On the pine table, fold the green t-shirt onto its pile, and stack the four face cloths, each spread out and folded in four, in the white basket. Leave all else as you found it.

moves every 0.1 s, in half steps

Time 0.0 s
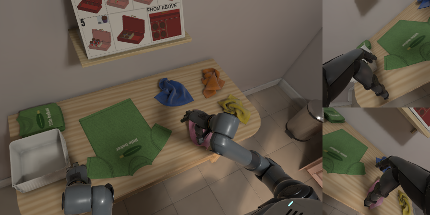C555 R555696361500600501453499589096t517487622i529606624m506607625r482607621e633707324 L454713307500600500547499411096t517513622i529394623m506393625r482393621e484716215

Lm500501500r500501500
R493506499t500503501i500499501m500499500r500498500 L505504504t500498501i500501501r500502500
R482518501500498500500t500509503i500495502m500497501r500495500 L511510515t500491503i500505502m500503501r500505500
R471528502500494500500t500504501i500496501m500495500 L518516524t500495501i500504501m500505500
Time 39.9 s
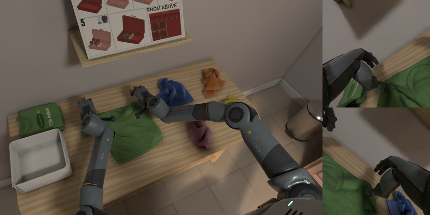C555 R493726418481593531452464580059t517509624i527584625m506584625r484585621e588649350 L439725393483593532544536417059t517492623i527416625m506416625r484415621e469689269

R535472469492502493500e532440507 L511466455491500496500
R538472465492500493500e532438505 L511464450491502496500
R541472463490500494500 L510466444491500496500
R545474461490502494500e547460506 L509466442491500496500
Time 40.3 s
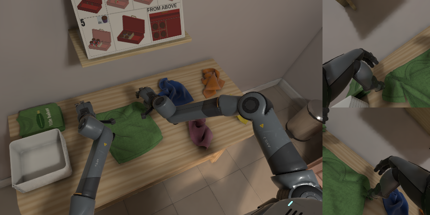C555 R501719410485596526451470582059t517509624i527584625m506585625r484585621e595636351 L441718382486596526544529415059t517492623i527415625m506416625r484415621e462688259

R545476461490502494500 L509468442490500494500e470486455
R543474462490500494500 L509472440490500494500e470484455
R543476462492500493500 L508472440492500493500
R543478462492502493500 L508476440492500493500
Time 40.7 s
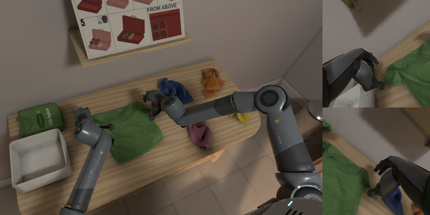C555 R511714401489598519451478584059t517509624i527584625m506585625r484585621e605628351 L443712369490598519545522414059t517492623i527415625m506415625r484415621e456686249

R542480465493502495500 L508476445491500496500
R542482465491500496500 L508482445491500496500
R542486465490502494500 L507482443491500496500
R544484464490502494500e544482493 L508484440491500496500
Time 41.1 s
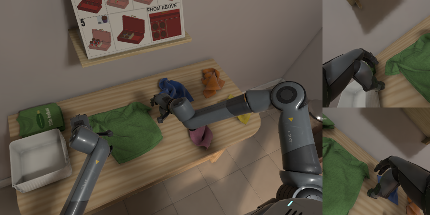C555 R520710394493599513451485586059t517508624i527584625m506585625r484585621e613622349 L445708356493599513546515412059t517492623i527415625m506415625r484415621e453684240

R546484463493502495500e549488493 L507484439493500495500
R547486462493502495500 L506486437492500493500
R546486463491502496500 L508486438490500494500
R544488464490502494500 L508486440491500496500
